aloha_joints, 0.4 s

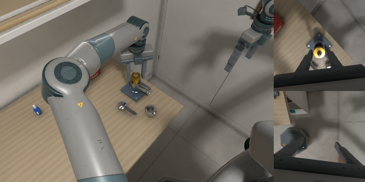R joints 8 110 9 125 -64 92 -145, 376 -471 203, 0 0 -100, 0 -100 0, 128. L joints 109 -2 -107 74 -67 79 48, 619 -111 105, 0 0 -100, -38 -92 0, 54. Torso joints 587. Base. Camera 155 218 771, 48 -35 -81, -57 -82 2
[1.905, -0.027, -1.863, 1.293, -1.162, 1.386, 0.838, 0.42, 0.137, 1.927, 0.155, 2.176, -1.112, 1.600, -2.527, 1.00, 0.587, 0.000, 0.000, 0.000]

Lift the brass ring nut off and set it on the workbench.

[1.848, -0.016, -1.766, 1.290, -1.250, 1.464, -0.157, 0.42, 0.137, 1.929, 0.156, 2.175, -1.110, 1.602, -2.528, 1.00, 0.586, 0.000, 0.000, 0.000]
